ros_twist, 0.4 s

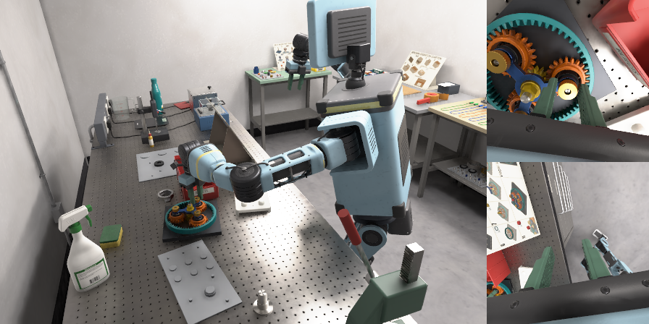R 367 -250 365, 19 -1 -98, -69 -72 -12, 41. L 542 377 75, 1 0 -100, -22 -97 0, 31. Base. Camera -192 1319 833, 43 -78 -46, -89 -46 -5

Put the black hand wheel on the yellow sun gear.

right_twist: {linear: {x: 0.000, y: 0.000, z: 0.000}, angular: {x: 0.00, y: 0.00, z: 0.00}}
right_gripper: {position: 0.041}
left_twist: {linear: {x: -0.001, y: 0.003, z: 0.019}, angular: {x: 0.00, y: 0.00, z: 0.00}}
left_gripper: {position: 0.041}
cmd_vel: {linear: {x: 0.000, y: 0.000}, angular: {z: 0.000}}
